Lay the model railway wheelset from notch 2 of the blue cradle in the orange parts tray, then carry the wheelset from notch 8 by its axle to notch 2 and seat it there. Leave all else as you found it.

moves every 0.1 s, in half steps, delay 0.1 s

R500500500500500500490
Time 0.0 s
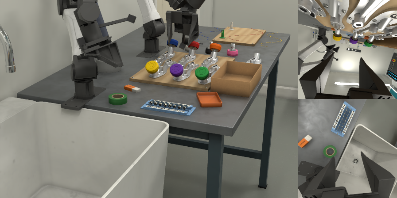C521 R478613617536592481526471408075 L526620711471526408595496469075

R502500499498498501500
R505498497497496502481
R510498494494490501500
R516498495490484503490
R522498494486478504500
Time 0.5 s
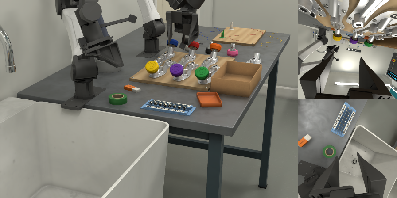C521 R479614617536591481530470409045 L526620711471526408595496469075

R528498492483470506489
R534500491478464506500
R540504489475458508500
R546504491470452509500
R548506490469448510500
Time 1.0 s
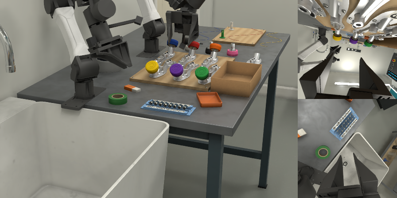C521 R485614616536590477553460425033 L526620711471526408595496469075

R550508490467446511500
R550508490467446511500
R549510491468444513500
R547512493468444513500
R546510491467444511500
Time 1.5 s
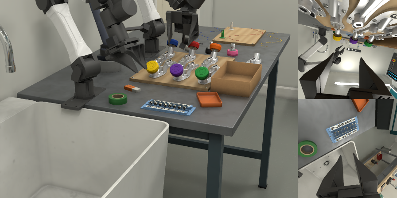C521 R496617614539588472580453463033 L526620711471526408595496469075

R547510493467444511500
R547512493467444511500
R545514494467444511500
R545516494467444511500
R545516494468444513500
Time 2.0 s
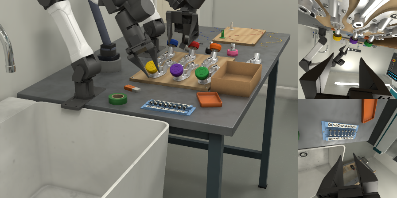C521 R505620613544584469590457511033 L526620711471526408595496469075

R546518495468444513500
R545520494467444511500
R545520494467444511500
R545522494467444511500
R541528498470444512500
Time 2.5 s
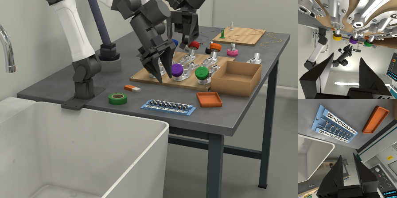C521 R514624612550581469578473556033 L526620711471526408595496469075

R537534499471444513500
R534536498472446512500
R531538500474450511500
R528538499477458509500
R526538501481464507500
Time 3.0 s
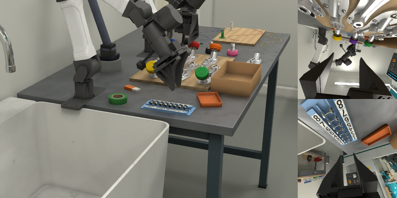C521 R522631611555579473551494586033 L526620711471526408595496469075

R523540500487476506500
R519544500
R512540500
R507534500498498501500
R503522501
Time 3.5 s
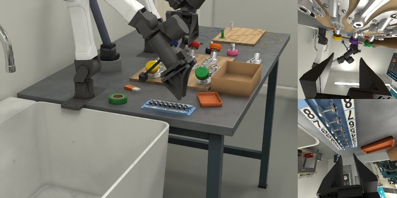C521 R526639611556579474540501592033 L526620711471526408595496469075

hold
R500506500
R502502499
hold
hold
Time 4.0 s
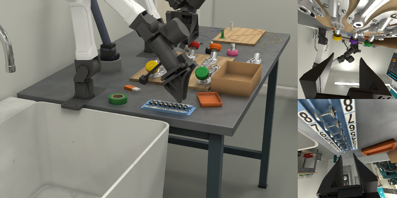C521 R526641611556579474540502592033 L526620711471526408595496469075

R503500501497498499496
R498510501498496501500
R496522500497494502500
R494534501
R494536501
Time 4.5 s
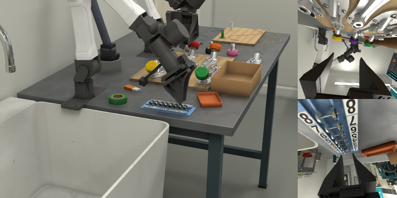C521 R526643611556579474538503592029 L526620711471526408595496469075

R497526502
hold
R501502502
R502500503
R503500501500500500500
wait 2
R503498501499500498497
hold
R502500499
R500500500500500500500
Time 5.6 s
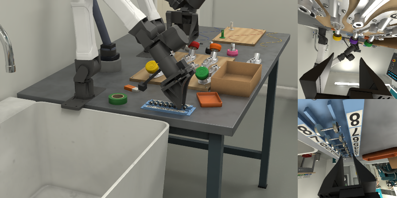C521 R526646611556579474538503593029 L526620711471526408595496469075

hold
hold
R500500500500500500496
hold
R502496503
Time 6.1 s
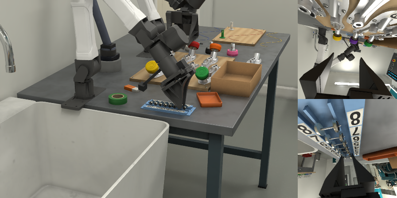C521 R526646611556579474538504592025 L526620711471526408595496469075

R502486503
R509474506
R517462513
R533458524501500497500
R547464535501498497500
R564472548502498496500
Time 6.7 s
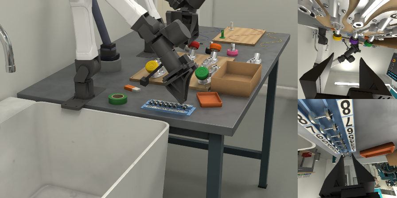C521 R528642613556579474538503593025 L526620711471526408595496469075

R578484555503498493500
R580496559503498493500
R574506556503498493500
R564514548
R553520538502498496500
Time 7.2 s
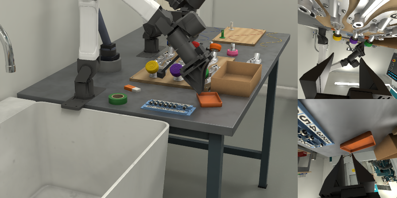C521 R543638624560577477536500593025 L526620711471526408595496469075

R537524527
R519524516
R508518509502500499500
R505510504
hold
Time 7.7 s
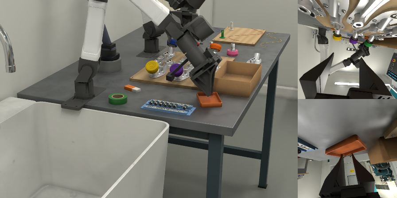C521 R550643629561576479535498594025 L526620711471526408595496469075

hold
hold
R498510504
R498516501
R498522501
R499524503
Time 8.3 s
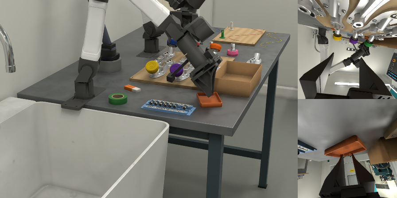C521 R550644629561576479535498594025 L526620711471526408595496469075

R500522500
R499518503
hold
R498508501500500500508
hold
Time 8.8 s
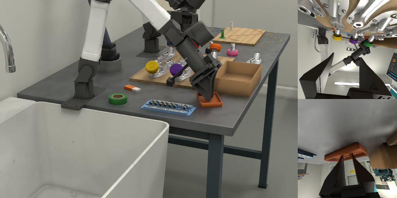C521 R550647630561576479535498594025 L526620711471526408595496469075

hold
hold
hold
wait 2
R498494501500500500500
R497482499
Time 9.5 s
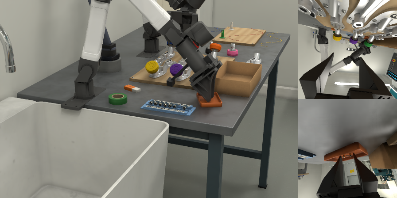C521 R550647630562576479535498594033 L526620711471526408595496469075

R486474497
R475466497
R458460493500500500500
R441460487500500504500
R417466483501500506500
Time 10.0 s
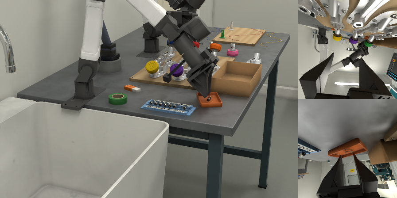C521 R546642629562576479535498594033 L526620711471526408595496469075

R398476478502500508500
R382488478503500510500
R379498478505498511500
R383504480503498510500
R390508480503500510500
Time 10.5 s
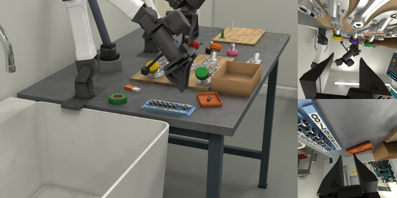C521 R526637624557579480535498594033 L526620711471526408595496469075

R404514484505500509500
R420520488505500509500
R438524491
R454526493
R469526495501500506500
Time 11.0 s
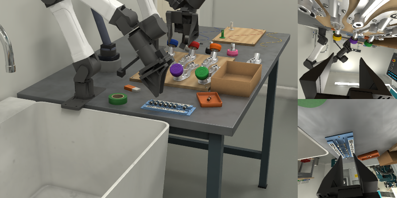C521 R507640620553583482535498594033 L526620711471526408595496469075

R483522499
R494514501
hold
R497504499
R500502500
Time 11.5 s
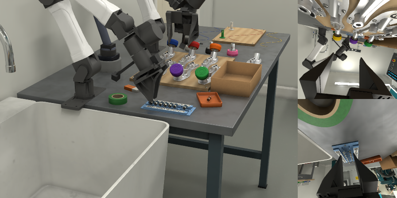C521 R503643620551584482535498593033 L526620711471526408595496469075

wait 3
R500506500502500499496
R498512501503502501500
R498516501
R497518499
R497512499500502500500
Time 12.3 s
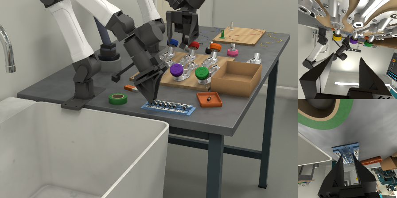C521 R503645620551584483536497593029 L526620711471526408595496469075

hold
R500502500
R502498499
R502498499499500498500
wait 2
R502500499502502499500
R502498499502504499500
R503498501
hold
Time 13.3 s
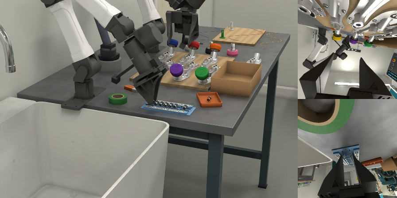C521 R503646620551584483537497593029 L526620711471526408595496469075

hold
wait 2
R502498499499500498497
hold
R501498497499502498497
R501500497500500500497
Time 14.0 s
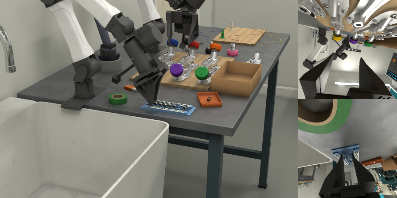C521 R503646620551584482537497593026 L526620711471526408595496469075

R502496499
R502488499500500500497
R508476498
R516466492499500498500
R534462482497500495500
R555464476496500493500
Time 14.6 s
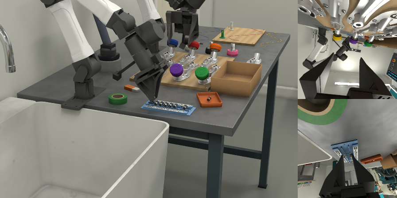C521 R505642620551584482537497593025 L526620711471526408595496469075

R572474468495500491500
R580488463494500490500
R577502465495500489500
R567516471497500490500
R552524478496500493500
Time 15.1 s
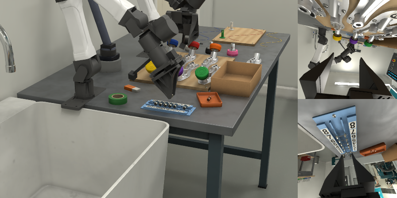C521 R519639613557580480537497593025 L526620711471526408595496469075

R533532485
R519532489499500498500
R510526497
R504518500
R499512498
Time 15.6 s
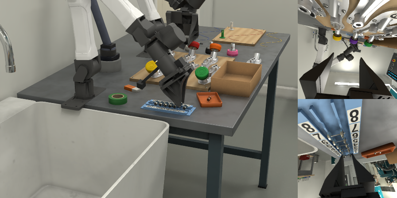C521 R525644611559578479537497593025 L526620711471526408595496469075

R497506499
R499502503
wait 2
R497508499
R497514502501500502500
R498516504
R496516500
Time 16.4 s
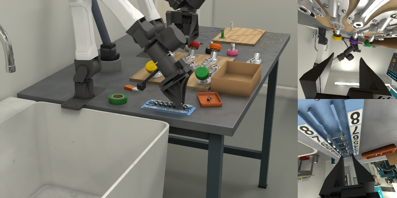C521 R525646611559578479537497593025 L526620711471526408595496469075

hold
hold
R496512505
R497510502
R497510502501500502500
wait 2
R497510502501500502504
hold
R498502501
R500488500500500500500
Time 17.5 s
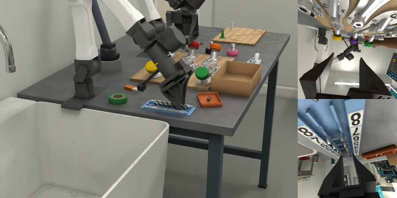C521 R525646611559578479537497593029 L526620711471526408595496469075

R501476502
R503464501
R502446499499500494500
R497428502497498490500
R487420506494496487500
